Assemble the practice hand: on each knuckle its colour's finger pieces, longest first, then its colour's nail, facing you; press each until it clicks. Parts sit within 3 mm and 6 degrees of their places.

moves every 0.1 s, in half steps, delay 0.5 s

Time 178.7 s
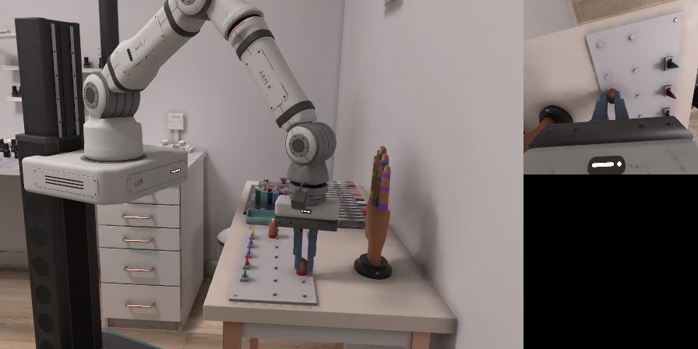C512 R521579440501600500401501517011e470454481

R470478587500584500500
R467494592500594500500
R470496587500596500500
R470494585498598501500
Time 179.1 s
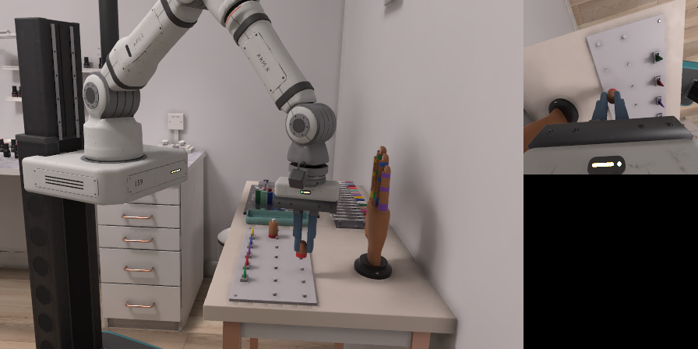C512 R520571441500600500402500521011e467449484

R470496587498596501500
R470494587500590500500
R471496584499580498500
R475496568499560498500
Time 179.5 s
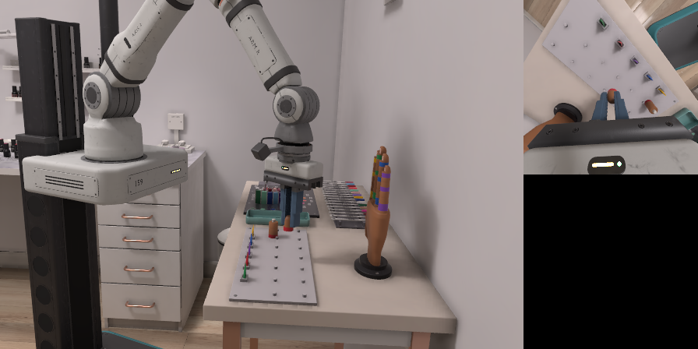C512 R514564460500600499432501574011e463437494

R482496551500538500500
R491498526501518502500
R497500509
hold
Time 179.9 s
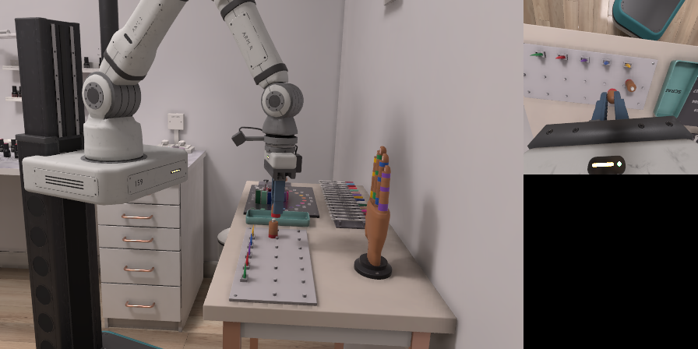C512 R508563477500600498492502600011e460431503

hold
R508504500
R516510499498500499500
R516516499
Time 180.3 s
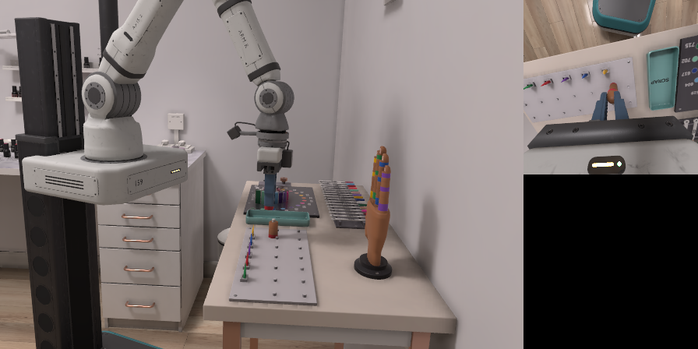C512 R505563486499600498516502599011e458427509

R512516498
R506516498
R502516499
R501516502
R500514500
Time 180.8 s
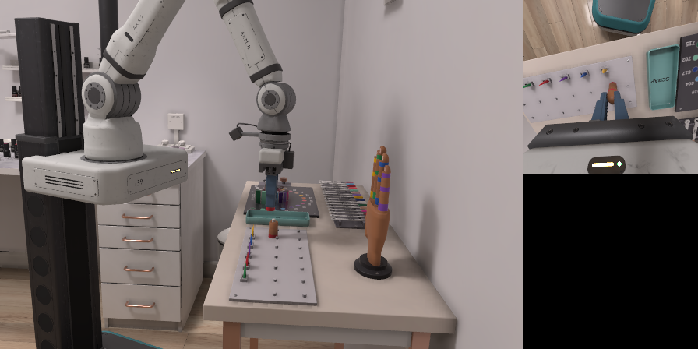C512 R507564486499600498516503599011e459428509

R500514500
R500514500
R500510500
hold
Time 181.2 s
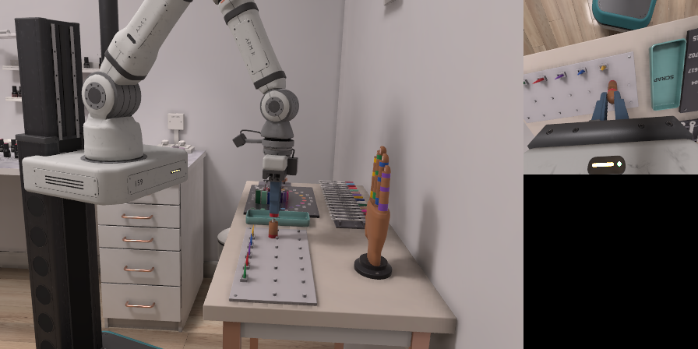C512 R508567486500600497515503599011e462431509

hold
R500512500
R500520500
R500524500
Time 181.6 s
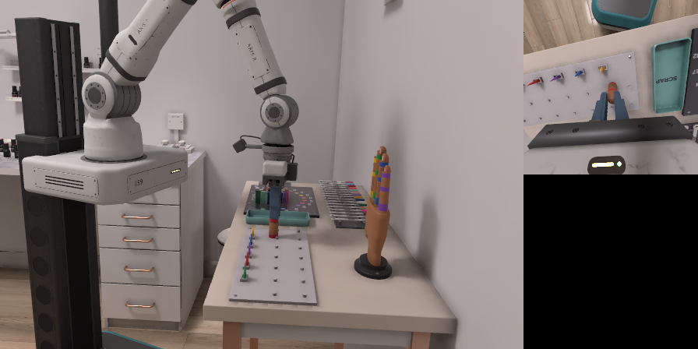C512 R508570486500600497515503599011e464432508

R500528500
R500530500
hold
hold
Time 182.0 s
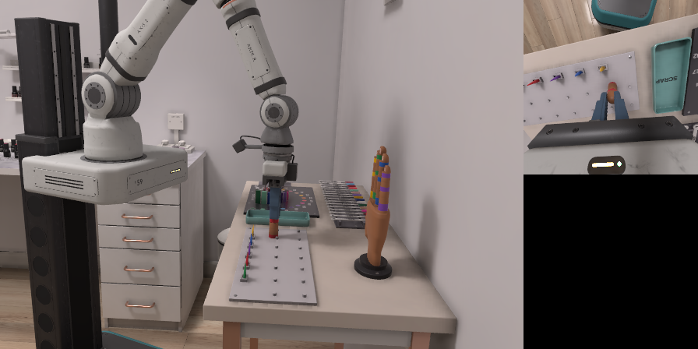C512 R508570486500600497515503599011e464432508

R500516500
R500504500499492502500
R501502502499452502500
R501502502500410500500
R501502502502386499500
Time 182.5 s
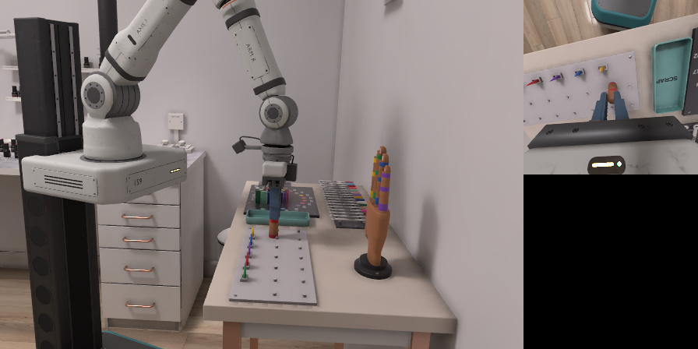C512 R508570486500600497515503599011e465433507

R501502502502380499500
R501502502500380500500
R501502502500380500500
R499502504500380500500
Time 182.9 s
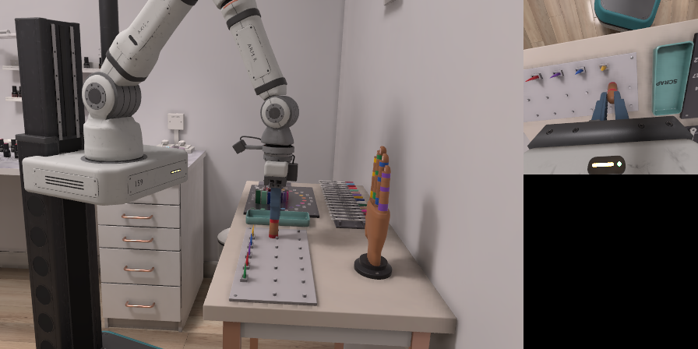C512 R509570486500600497503503600011e464432508

R499502502500380500500
R499502502500380500500
R499502502500388500500
R500502500502428499500
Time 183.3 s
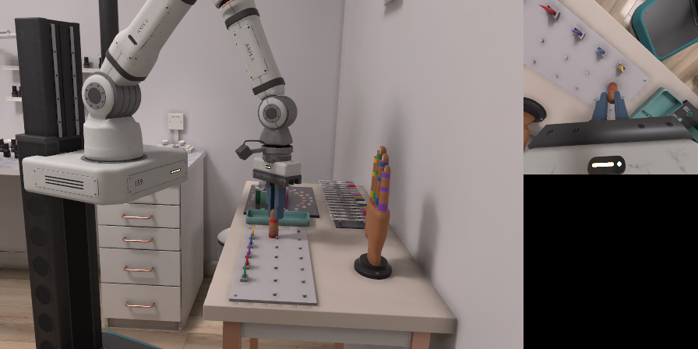C512 R509570487502600498428503570011e464432508

R500502500500470500500
R502502499500494500500
hold
hold
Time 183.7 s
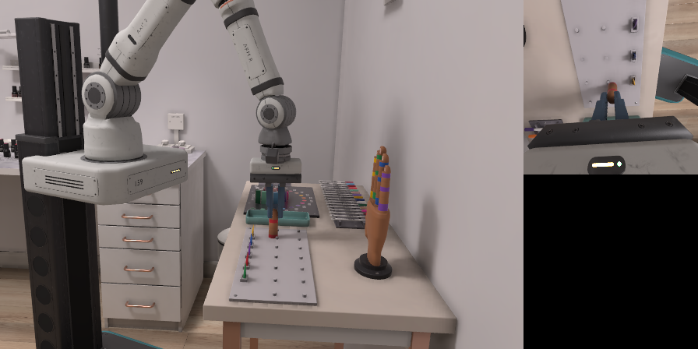C512 R509570487503600500400503492011e463432507

R500502500500454500500
R499502502502406499500
R497502503502382499500
R498502501502382499500
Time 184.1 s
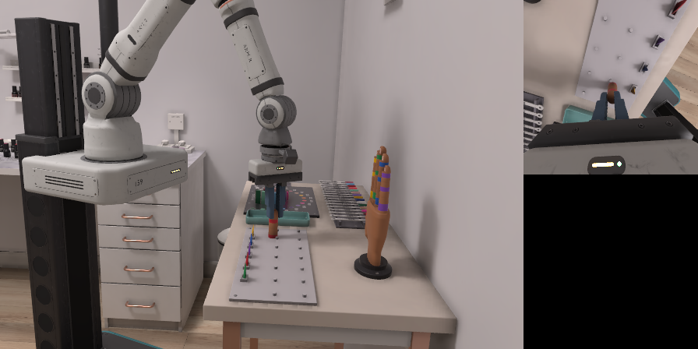C512 R508570487503600501408503460011e463432507

R498502501502380499500
R498502499502380499500
R498502499500380500500
R499502498499380498500
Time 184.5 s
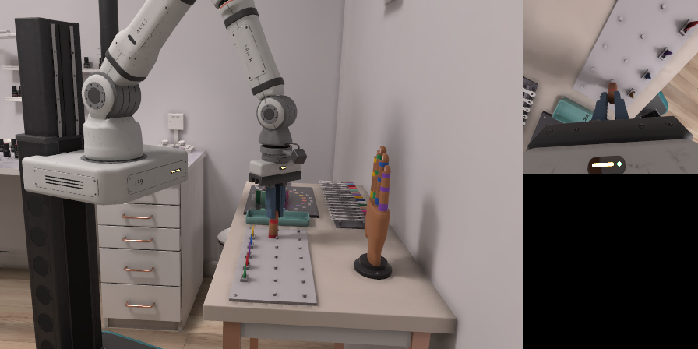C512 R509570487502600501419503442011e463432507

R499502498501380498500
R499502498502388499500
R499502498500428500500
R502502499500470500500
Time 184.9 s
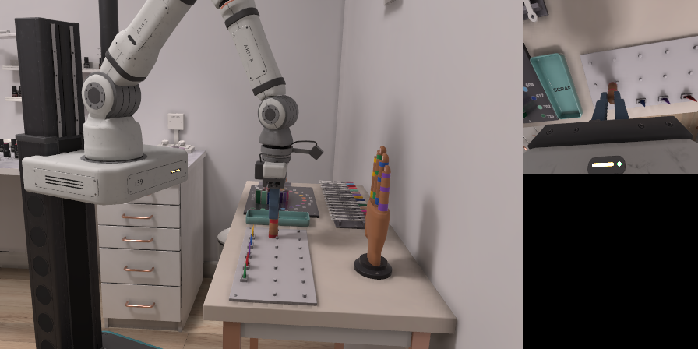C512 R508570488500600504500504400011e464432506

hold
hold
R506472498496516499500
R511446496492534500500
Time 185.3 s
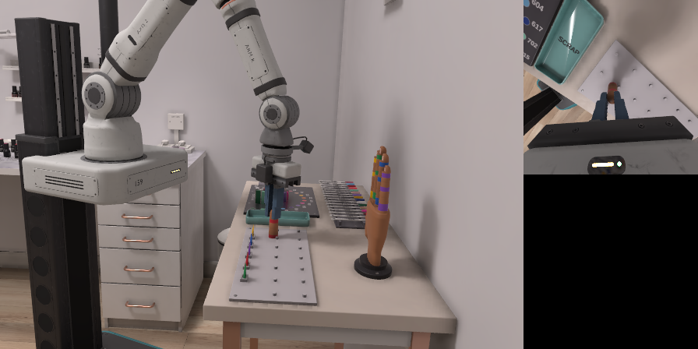C512 R507570487498600502574503433011e464433507

R526436490484564496500
R539448484479588494500
R547458481476600491500
R547464481478604488500
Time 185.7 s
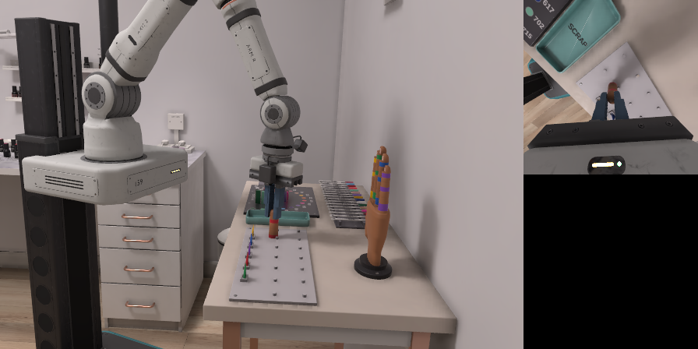C512 R507570487497600502582503443011e464433507

R543468483476604482500
R539470484476604478500
R539470484477602474500
R539470484479600471500
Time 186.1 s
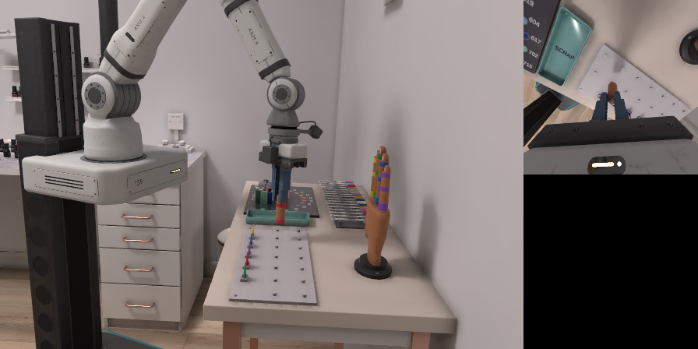C512 R512559485499600493553495415011e460428511

R543472483477600467500
R548472485476600463500
R552474484477598459500
R559476486478592456500
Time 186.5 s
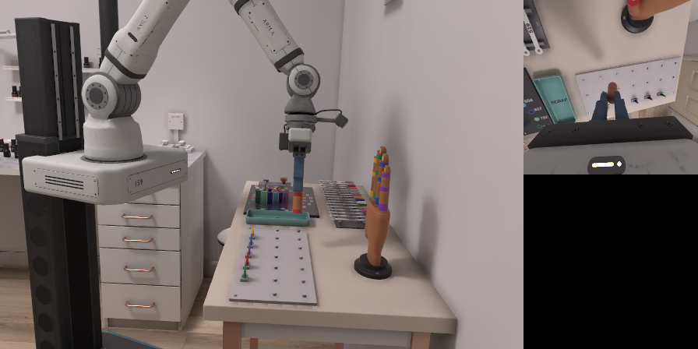C512 R520553482499598479491479403011e461428515

R571480486481576460500
R584484489486558467500
R577492491492534480500
R559498494
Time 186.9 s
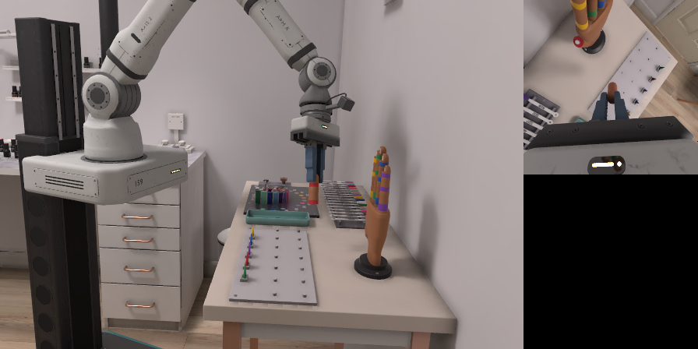C512 R530546478500593463420478445011e464429518

R531498499
R510498499
hold
R500500500
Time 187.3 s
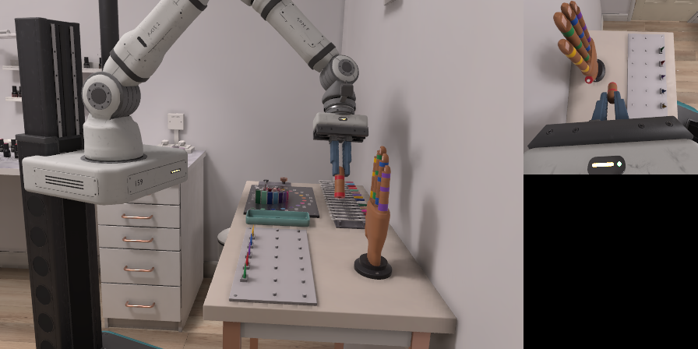C512 R544542475500587451400499498011e471435520

hold
R502500499
R511506496
R523512493501500502500
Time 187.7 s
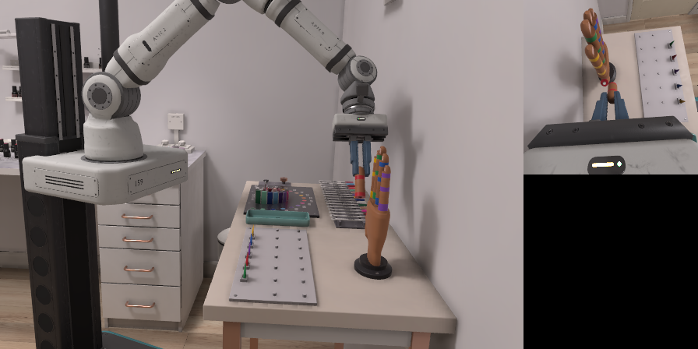C512 R552541475501586450400503504011e476440520

R527516492
R522516489
R512518490
R503518491
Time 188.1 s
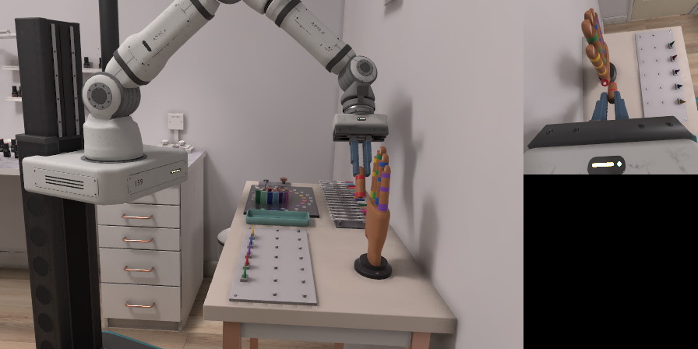C512 R553541475501586450400503503011e476440520

R500516492
R500510492
R500510494
R500510494
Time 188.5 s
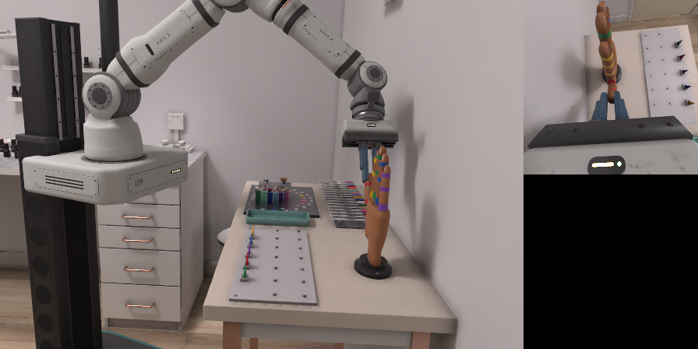C512 R557545473500587450400502504011e480445519

R498512492
R498520488
R497526484
R498534480
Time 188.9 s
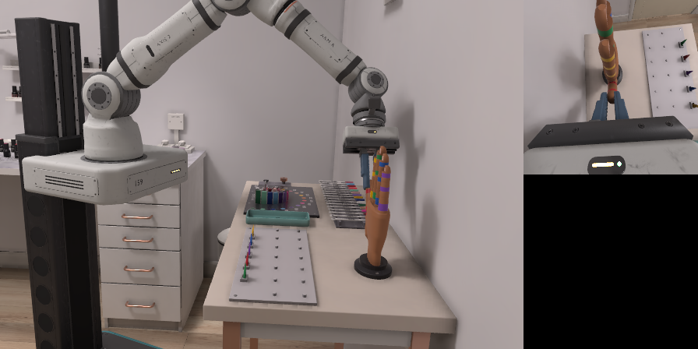C512 R558548471500587450400502504011e481447517

hold
hold
R499516490
R499502498501500502511
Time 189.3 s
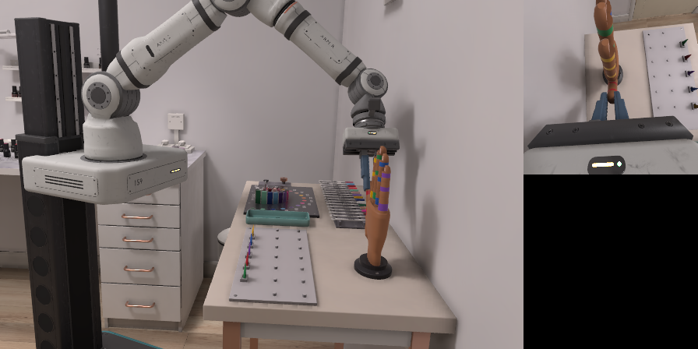C512 R558548471500586450400502503011e482447517

R498498501
hold
R498498501
hold
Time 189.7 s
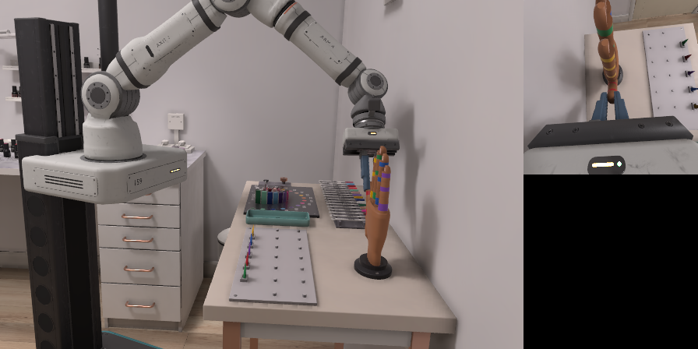C512 R558548471500586450400503504011e482448517

hold
R500476515
R495458525499500498495
R460458525
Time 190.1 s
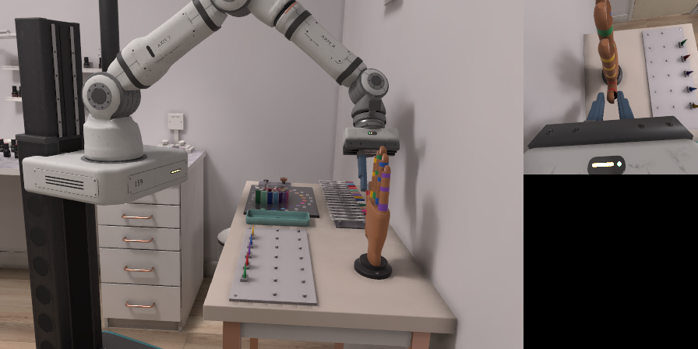C512 R557548471500587450400502504022e482447517

R421480514502500499500
R398506496511502501500
R394528482519502500500
R398544473525500501500
R401550470530500501500
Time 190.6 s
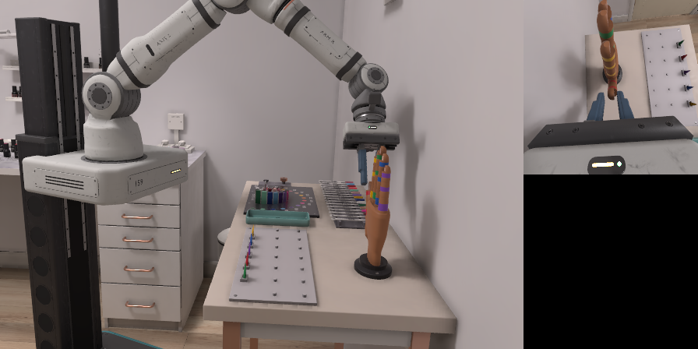C512 R557544473500587450400502504019e480444519

R402552467534500500500
R404554467536502501500
R405552469535502500500
R407552470532500501500
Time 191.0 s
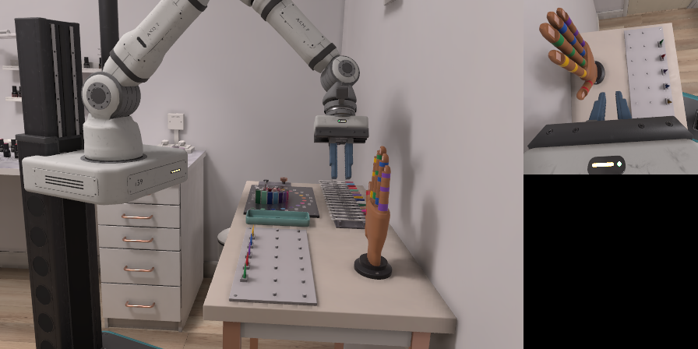C512 R539544473500590455400502504017e469434518

R413550470527500500500
R425548473521500500500
R444540480515500500500
R461532489
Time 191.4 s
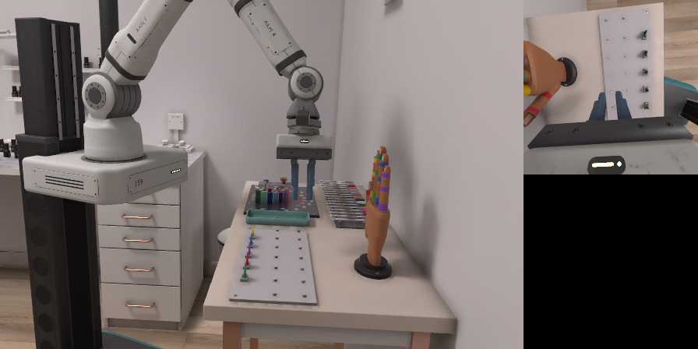C512 R519555467500597477400501504017e461430507

R479516494502500501500
R493506498
hold
hold
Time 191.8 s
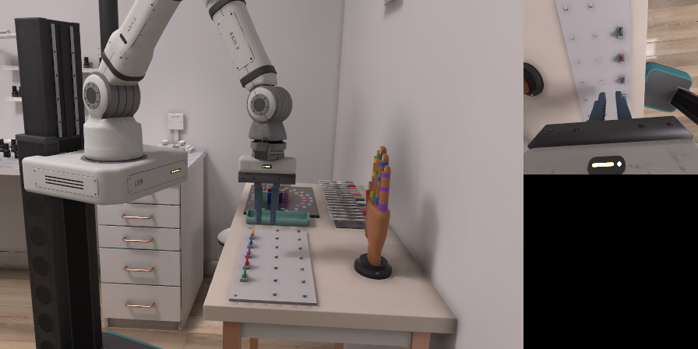C512 R501566460501600496400501505017e457432495

R497518503
R495536504
R497540503
R500532500
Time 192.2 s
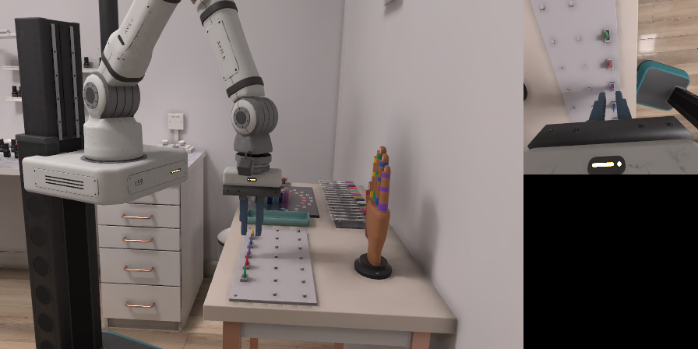C512 R496570458500600500400500505017e456434491

R500518500
hold
hold
R498498501500500500482
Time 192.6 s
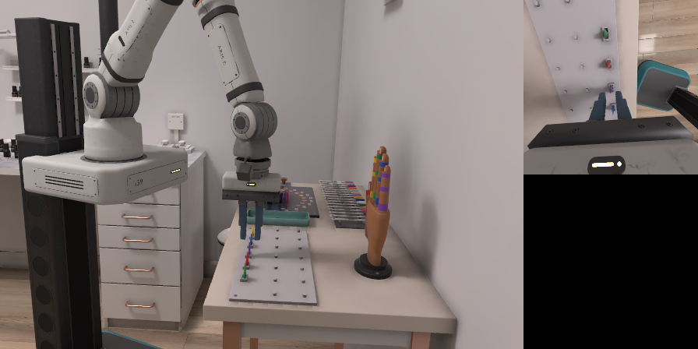C512 R495574459500600500400500505017e458436490

hold
hold
hold
hold
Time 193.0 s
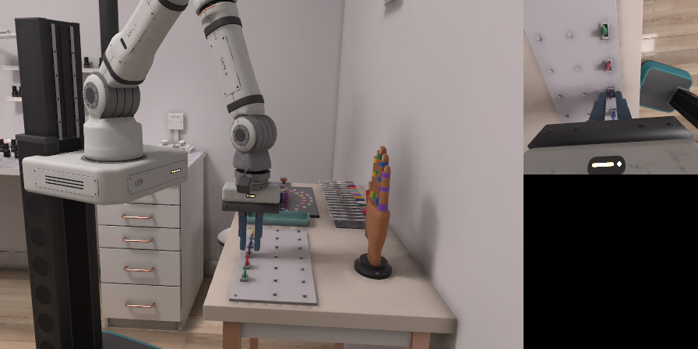C512 R495578459500600500400500505017e460439488

hold
hold
hold
R504472499
